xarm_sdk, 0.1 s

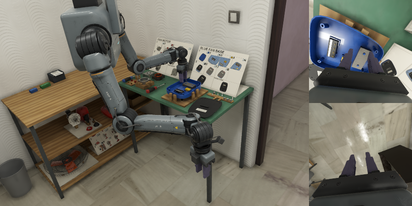R 433 -445 123, 0 0 -100, 58 -82 0, 32. L 440 492 107, 0 0 -100, 55 84 0, 46. Base. Camera 321 -1218 933, -6 86 -51, 99 0 -11
right.set_servo_cartesian([432.6, -444.8, 123.0, -179.9, -0.1, 35.2])
right.set_gripper_position(290)
left.set_servo_cartesian([439.9, 492.2, 106.8, 179.9, 0.2, 146.9])
left.set_gripper_position(413)
base.move(0.0, 0.0, 0.0)

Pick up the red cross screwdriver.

right.set_servo_cartesian([432.6, -444.8, 123.1, -179.9, -0.1, 35.2])
left.set_servo_cartesian([389.7, 511.3, 107.8, 179.9, 0.2, 163.9])
